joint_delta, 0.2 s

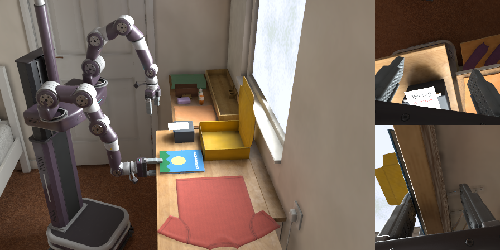R joints -19 91 58 24 -5 -85 -89, 522 -7 -20, 91 41 1, 1 0 -100, 64. L joints 13 16 35 108 0 21 -13, 368 261 164, 0 0 -100, 0 100 0, 94. Torso joints 819. Base. Camera 1196 -1494 1209, -29 81 -51, 94 33 0

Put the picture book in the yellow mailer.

R500504498499500501500499 L500500500499500501500500
